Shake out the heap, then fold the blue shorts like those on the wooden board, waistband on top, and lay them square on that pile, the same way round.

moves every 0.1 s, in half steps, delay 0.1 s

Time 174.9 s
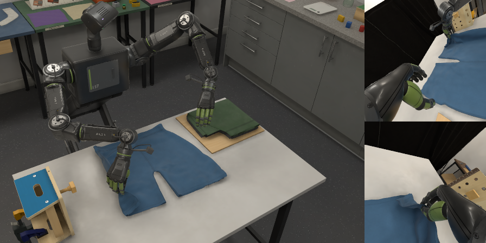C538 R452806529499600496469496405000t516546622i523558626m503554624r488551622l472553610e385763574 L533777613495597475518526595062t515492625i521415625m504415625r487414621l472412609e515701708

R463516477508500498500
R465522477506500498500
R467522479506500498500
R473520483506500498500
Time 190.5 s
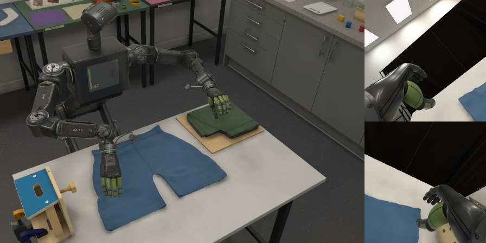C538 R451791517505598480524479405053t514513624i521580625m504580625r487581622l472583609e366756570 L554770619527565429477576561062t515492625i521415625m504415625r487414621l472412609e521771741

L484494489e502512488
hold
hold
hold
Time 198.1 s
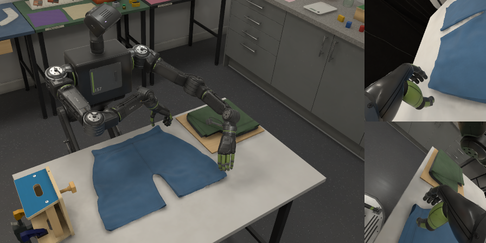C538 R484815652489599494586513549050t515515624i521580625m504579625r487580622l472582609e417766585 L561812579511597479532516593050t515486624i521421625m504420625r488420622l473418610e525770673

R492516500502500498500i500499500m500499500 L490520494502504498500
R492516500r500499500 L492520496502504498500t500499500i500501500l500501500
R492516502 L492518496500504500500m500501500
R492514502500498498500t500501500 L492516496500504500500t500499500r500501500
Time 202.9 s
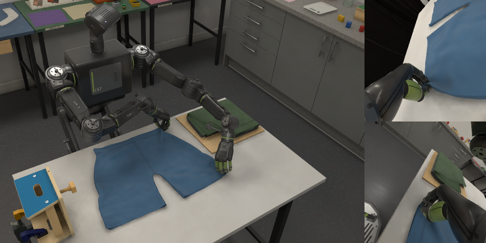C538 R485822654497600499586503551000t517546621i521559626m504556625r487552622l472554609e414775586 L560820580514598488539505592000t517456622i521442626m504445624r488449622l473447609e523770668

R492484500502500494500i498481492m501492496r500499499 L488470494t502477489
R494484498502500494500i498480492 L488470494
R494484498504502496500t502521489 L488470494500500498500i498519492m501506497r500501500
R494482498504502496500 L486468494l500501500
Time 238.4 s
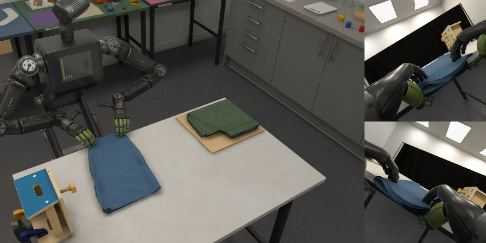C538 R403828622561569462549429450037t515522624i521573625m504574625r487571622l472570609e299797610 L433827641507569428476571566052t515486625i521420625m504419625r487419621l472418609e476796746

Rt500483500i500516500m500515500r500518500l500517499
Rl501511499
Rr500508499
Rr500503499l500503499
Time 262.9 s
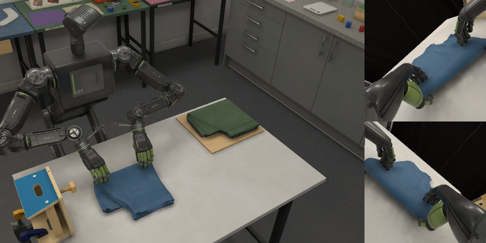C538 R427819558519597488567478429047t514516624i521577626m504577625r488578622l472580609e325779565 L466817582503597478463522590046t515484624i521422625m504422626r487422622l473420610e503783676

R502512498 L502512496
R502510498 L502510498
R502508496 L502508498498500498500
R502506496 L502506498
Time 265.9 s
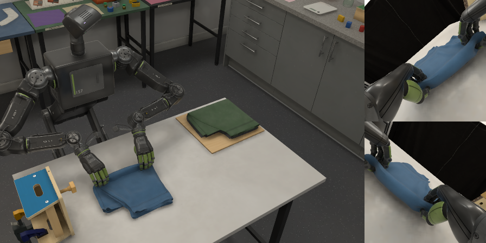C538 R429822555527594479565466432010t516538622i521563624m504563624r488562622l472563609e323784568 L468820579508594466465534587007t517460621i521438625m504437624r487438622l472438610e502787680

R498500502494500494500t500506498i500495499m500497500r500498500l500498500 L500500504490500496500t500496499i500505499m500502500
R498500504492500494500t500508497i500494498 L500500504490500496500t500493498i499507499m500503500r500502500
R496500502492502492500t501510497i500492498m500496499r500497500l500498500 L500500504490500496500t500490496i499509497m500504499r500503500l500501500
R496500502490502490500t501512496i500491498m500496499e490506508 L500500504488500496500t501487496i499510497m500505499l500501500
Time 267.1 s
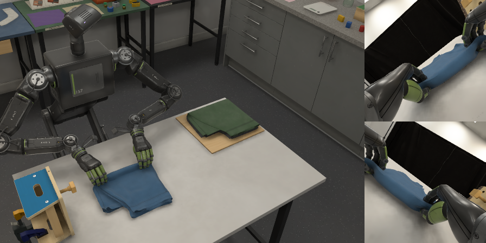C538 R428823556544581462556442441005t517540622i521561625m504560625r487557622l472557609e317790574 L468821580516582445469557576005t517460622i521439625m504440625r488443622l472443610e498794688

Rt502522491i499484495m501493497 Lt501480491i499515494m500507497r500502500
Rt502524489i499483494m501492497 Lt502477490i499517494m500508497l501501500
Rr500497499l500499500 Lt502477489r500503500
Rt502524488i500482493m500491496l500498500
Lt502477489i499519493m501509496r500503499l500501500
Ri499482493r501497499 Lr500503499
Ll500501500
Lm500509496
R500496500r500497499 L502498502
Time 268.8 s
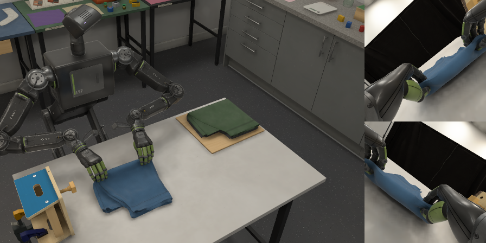C538 R429813554541584464558446439004t517541622i521560626m503559625r487555622l472555609e319786570 L469812578516584448468554578003t517458622i520439626m504442625r487446622l473446610e501790684

R508460490504500502500 L508460490504500502500
R508458488504498504500 L510458488504500502500t502476488
R511454484504498504500 L512458486504498502500m500509496
R513450480502500504500 L513454482504498502500
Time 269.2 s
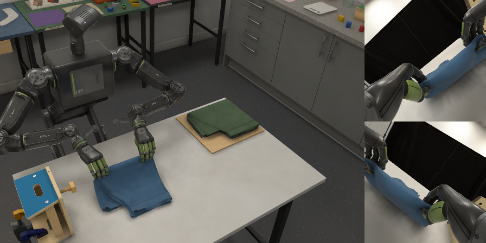C538 R431805551539586467559449438004t517541622i521560626m503558625r487555622l472555609e321781567 L471804576515586451467551580003t517459622i520440626m504442625r487446622l473446610e503785681

R515450478502500504500 L515450480506498502500e509464470
R515448476504500504500 L517448475506498502500e511462472
R517446473504498504500 L519448473504500502500e507464474
R517446473504498502500t502525488 L519448475504498502500
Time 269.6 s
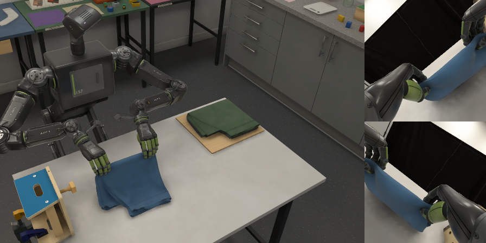C538 R435795546536588470561453436004t517541622i521560626m503558625r487555622l472555609e326775563 L474793571513588455466547581003t517459622i520440626m503442625r487446622l473446610e505778675

R517448473504500502500 L519450475504498502500i500519492
R517450473504500504500i499481493 L519450475504498502500
R517450473m501491497l500499500e522464485 L519452475504498500500
R517452473502500502500r501497499e524466487 L519452475504498500500
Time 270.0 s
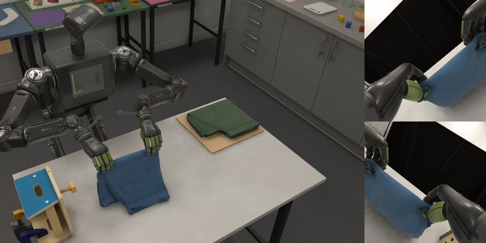C538 R439784540534590473563457435004t517541623i520560626m503558625r487555622l472555609e331769560 L478783565512590458464544583003t517459622i521440626m503442625r487446622l473446610e505771669

R517452471502500504500 L519452473504500502500
R519452469502498504500m501491496 L523452471504498502500i499519493
R519454469502498502500 L523454471
R519454469502500502500 L521454473504498500500
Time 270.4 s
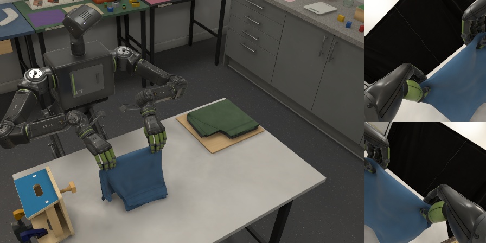C538 R443775533532591475565460435004t517541623i520560626m504558625r488554622l472554609e336762557 L483773558511591461463540584003t517459622i520440626m503442625r487446622l473446610e504765663

R519452471502500502500 L521454475504498502500t502475488m501509496r501502500l500501500e493464476
R517452473502500502500 L521454475502498502500
R513454476502500504500i500481493 L517454479502498500500
R511456480502500504500 L515454484504498500500i500520492
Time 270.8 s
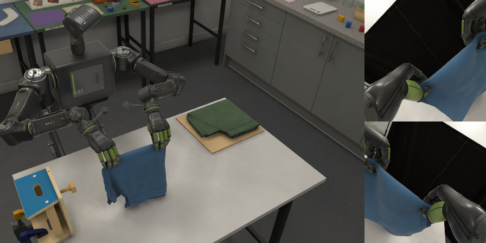C538 R448765527530593478566463435004t517541623i520560626m504557625r488554622l472554609e343756556 L487764552510593464462537585003t517459623i520440626m503442625r488447622l472446610e503757657

R509454482t502526487l500499500 L514454486r500502499
R507454484 L512456488
R508456488500502500500t501527487r500497500 L510456490
R508456488 L510456490500500500500m501509496
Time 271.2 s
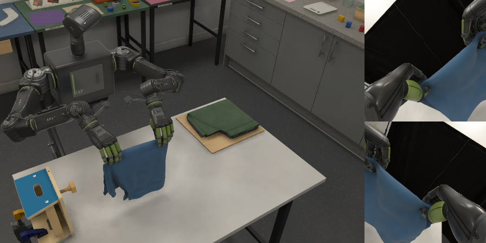C538 R450756523529593479567465434004t518540623i523559626m504558625r488554622l472553609e348751556 L489755549509593466462535585003t517459623i520440626m504443625r487447622l472447610e500751653

R506456490500500500500 L510454492
R504456492r500498499 L508456494502498500500
R504456494500500502500m500491496 L506456496
R502458494 L504460498
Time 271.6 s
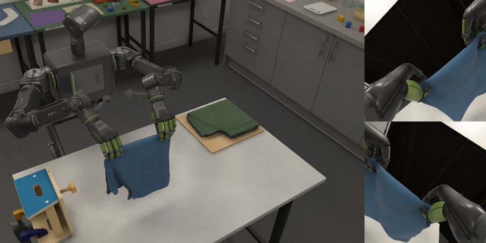C538 R452747521528594479567465434004t518540623i523559626m504558625r487553623l472553609e353746556 L490745547509594467461534586003t517459623i520440626m504443625r487447622l472447610e498745649

R500474498 L504474500
Ri497481492m501491496
hold
hold
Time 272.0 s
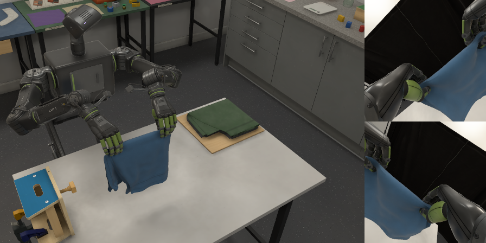C538 R452743520528594480567466434003t517540623i521560626m503557625r487553622l472553609e355742556 L491741546509594467461534586003t517459623i520440626m504443625r487447622l472447610e497742648

hold
hold
hold
hold
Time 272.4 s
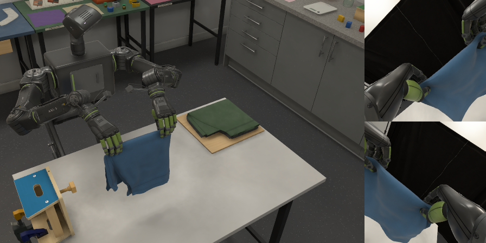C538 R452743520528594480567466434003t517541623i519560626m503557625r487553622l472553609e355743556 L491741546509594467461534586003t517459623i520440626m504443625r487447622l472447610e497742648

hold
hold
hold
hold
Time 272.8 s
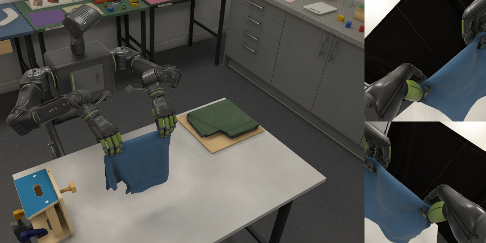C538 R452743520528594480567466434003t517541623i519560626m503557625r487553622l472553609e355743556 L491741546509594466461534586003t517459623i520440626m504443625r487447622l472447610e497742648

hold
hold
hold
hold
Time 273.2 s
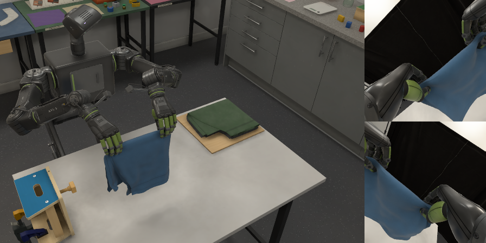C538 R452743520528594480567466434003t517541623i519560626m503557625r487553622l472553609e355743556 L491741546509594466461534586003t517459623i520440626m504443625r487447622l472447610e497742648

hold
hold
hold
hold
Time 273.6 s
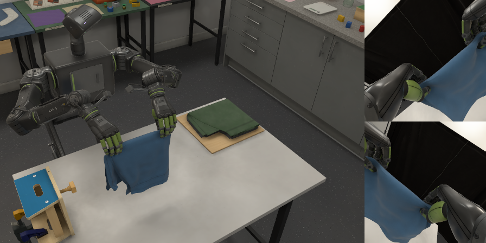C538 R452743520528594480567466434003t517541623i519560626m503557625r487553622l472553609e355743556 L491741546509594466461534586003t517459623i520440626m504443625r487447622l472447610e497742648

hold
hold
hold
hold
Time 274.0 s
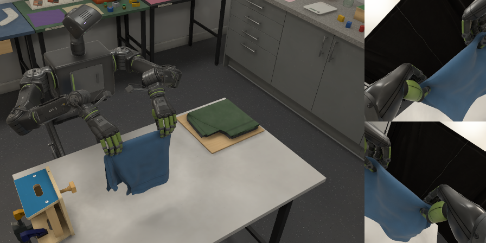C538 R452743520528594480567466434003t517541623i519560626m503557625r487553622l472553609e355743556 L491741546509594466461534586003t517459623i520440626m504443625r487447622l472447610e497742648

hold
hold
hold
hold
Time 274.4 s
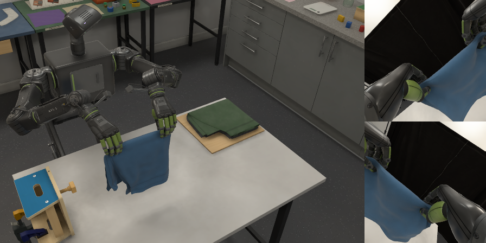C538 R452743520528594480567466434003t517541623i519560626m503557625r487553622l472553609e355743556 L491741546509594466461534586003t517459623i520440626m504443625r487447622l472447610e497742648

hold
hold
hold
hold
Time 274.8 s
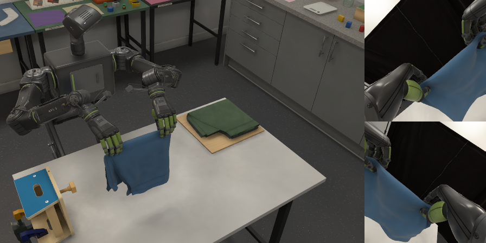C538 R452743520528594480567466434003t517541623i519560626m503557625r487553622l472553609e355743556 L491741546509594466461534586003t517459623i520440626m504443625r487447622l472447610e497742648

hold
hold
hold
hold
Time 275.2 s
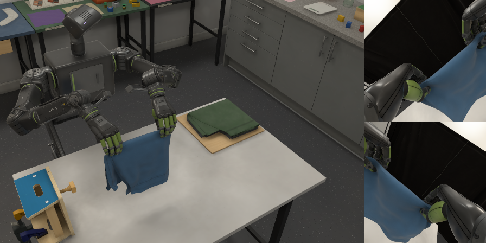C538 R452743520528594480567466434003t517541623i519560626m503557625r487553622l472553609e355743556 L491741546509594466461534586003t517459623i520440626m504443625r487447622l472447610e497742648

hold
hold
hold
hold
hold
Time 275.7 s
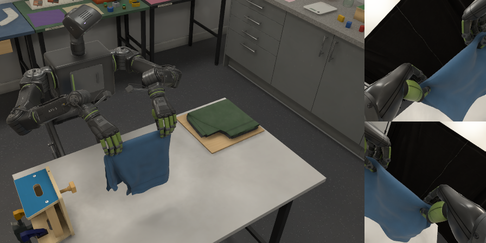C538 R452743520528594480567466434003t517541623i519560626m503557625r487553622l472553609e355743556 L491741546509594466461534586003t517459623i520440626m504443625r487447622l472447610e497742648

hold
hold
B499504500
B498511500
B496518500
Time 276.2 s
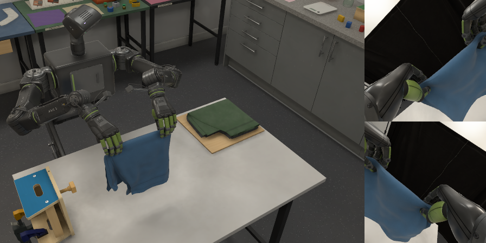C538 R452743520528594480567466434003t517541623i519560626m503557625r487553622l472553609e356743557 L491741546509594467462534586003t517459623i520440626m504443625r487447622l472447610e497742648

B494525500
B493531500
B492537500
B490542500
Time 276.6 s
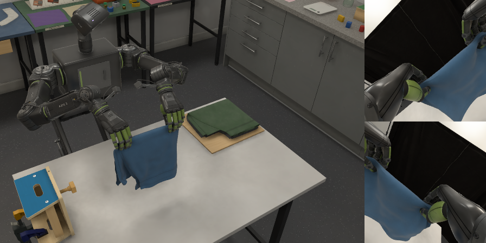C538 R461743530528594480567466434003t517541623i519560626m503557625r487553622l472553609e363742565 L500741556509594466461534586003t517459623i520440626m504443625r487447622l472447610e504742656

B489548500
B489553500
B488557500
B486560500
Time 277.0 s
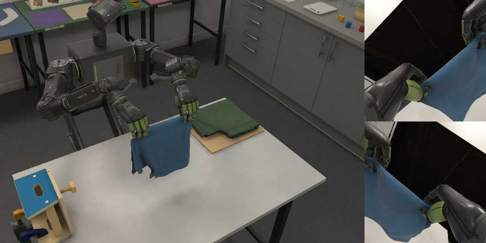C538 R476743546528594480567466434003t517541623i519560626m503557625r487553622l472553609e377742580 L515741572509594467462534586003t517459623i520440626m504443625r487447622l472447610e519742672

B486563499
B485565499
B485567500
B485568500
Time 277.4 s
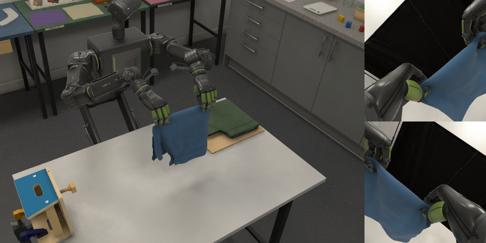C538 R493743565528594479567466434003t517541623i519560626m503557625r487553622l472553609e396742601 L532741590509594466462534586003t517459623i520440626m504443625r487447622l472447610e538742692

B485569500
B484569500
B485568500
B485566500
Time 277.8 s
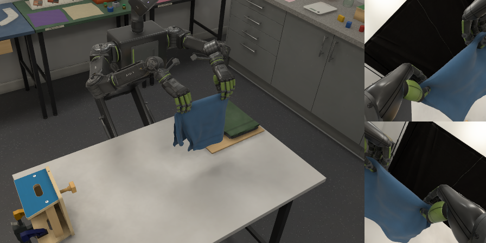C538 R515743588528594479567466434003t517541623i519560626m503557625r487553622l472553609e417743624 L553741613509594467462534586003t517459623i520440626m504443625r487447622l472447610e559742715

B486563500
B486560500
B487557499
B488553499
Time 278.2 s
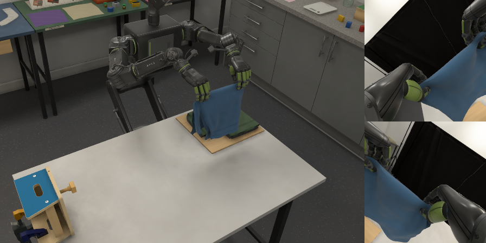C538 R537743611528594479567466434003t517541623i519560626m503557625r487553622l472553609e437743645 L575741637509594466462534586003t517459623i520440626m504443625r487447622l472447610e579742737

B490548500
B491543500
B492538500
B493532500
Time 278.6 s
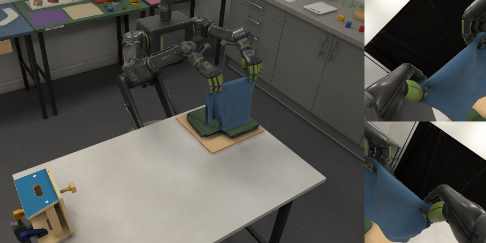C538 R551743627528594479567466434003t517541623i519560626m503557625r487553622l472553609e452743662 L590741653509594466462534586003t517459623i520440626m504443625r487447622l472447610e594742753

B494525500
B495518500
B497512500
B499506500
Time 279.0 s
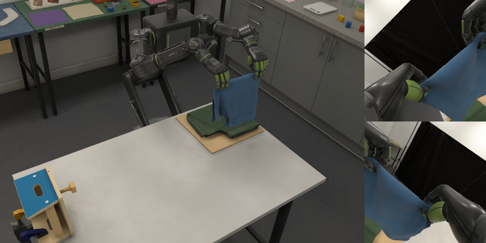C538 R558743635528594479567466434003t517541623i519560626m503557625r487553622l472553609e460743671 L597741661509594466462534586003t517459623i520440626m504443625r487447622l472447610e602742761

hold
hold
hold
hold
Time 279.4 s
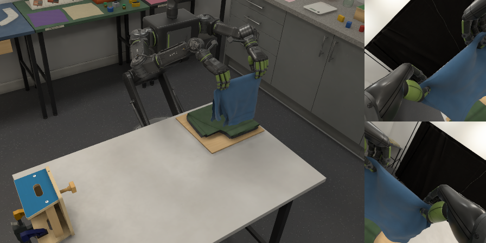C538 R558743635528594480567466434003t517541623i519560626m503557625r487553622l472553609e461743672 L597741661509594467462534586003t517459623i520440626m504443625r487447622l472447610e603742763

hold
hold
hold
hold
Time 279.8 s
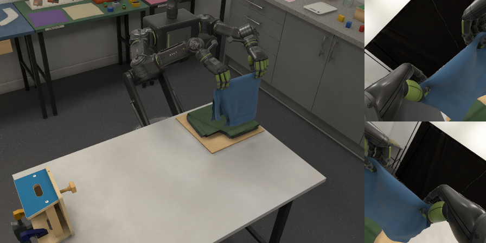C538 R558743635528594479567466434003t517541623i519560626m503557625r487553622l472553609e461743672 L597741661509594466462534586003t517459623i520440626m504443625r487447622l472447610e603742763

R498498502500500500500 L498498502500500500500
hold
hold
hold
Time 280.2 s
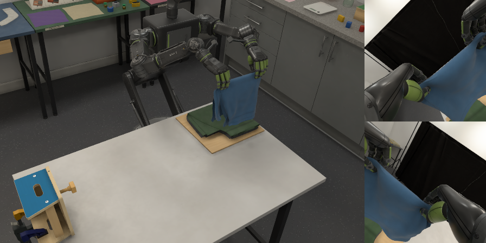C538 R558743635528594480567466434003t517541623i519560626m503557625r487553622l472553609e461743672 L597741661509594466462534586003t517459623i520440626m504443625r487447622l472447610e603742762

hold
hold
hold
hold
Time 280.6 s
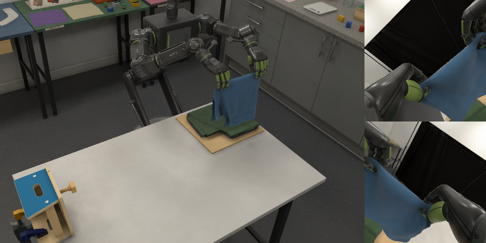C538 R558743635528594480567466434003t517541623i519560626m503557625r487553622l472553609e461743672 L597741661509594466462534586003t517459623i520440626m504443625r487447622l472447610e603742762

hold
hold
hold
hold
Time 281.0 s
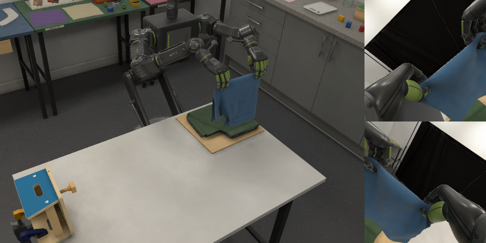C538 R558743635528594480567466434003t517541623i519560626m503557625r487553622l472553609e461743672 L597741661509594466462534586003t517459623i520440626m504443625r487447622l472447610e603742762

L500496504
hold
hold
hold
